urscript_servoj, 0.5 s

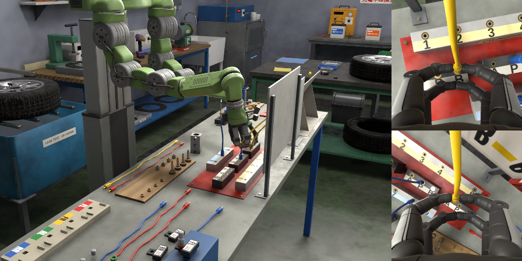R joints 2 25 48 32 48 -120 94, 662 -193 153, 13 11 -99, 59 -81 -1, 9, tips 20 -13 131, 18 12 131, -18 5 129, -18 -5 129. L joints -16 -5 59 40 22 -83 119, 614 49 44, 40 -8 -91, -20 -98 0, 9, tips 19 14 130, 18 -12 130, -18 -6 129, -18 5 129. Torso joints 804. Base. Camera 1174 -1549 720, -43 84 -34, 89 46 1
servoj([0.0405, 0.4336, 0.8411, 0.5574, 0.8312, -2.1012, 1.6365]) # right
rq_move(238) # right
set_thumb([0.020, -0.013, 0.131]) # right
set_index([0.018, 0.012, 0.131]) # right
set_middle([-0.018, 0.005, 0.129]) # right
set_ring([-0.018, -0.005, 0.129]) # right
servoj([-0.2867, -0.0906, 1.0352, 0.6961, 0.3781, -1.4441, 2.0789]) # left
rq_move(236) # left
set_thumb([0.019, 0.014, 0.130]) # left
set_index([0.018, -0.012, 0.130]) # left
set_middle([-0.018, -0.006, 0.129]) # left
set_ring([-0.018, 0.005, 0.129]) # left
set_torso([0.804])
set_base([0.000, 0.000, 0.0000])

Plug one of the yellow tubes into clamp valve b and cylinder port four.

rq_move(254) # right
set_thumb([0.018, 0.006, 0.117]) # right
set_index([0.019, -0.018, 0.107]) # right
set_middle([-0.018, -0.020, 0.108]) # right
set_ring([-0.018, 0.019, 0.109]) # right
servoj([-0.2783, 0.1564, 0.9939, 0.4376, 0.5262, -1.7347, 2.1853]) # left
rq_move(255) # left
set_thumb([0.019, 0.000, 0.121]) # left
set_index([0.017, 0.008, 0.116]) # left
set_middle([-0.018, 0.012, 0.116]) # left
set_ring([-0.018, -0.014, 0.115]) # left
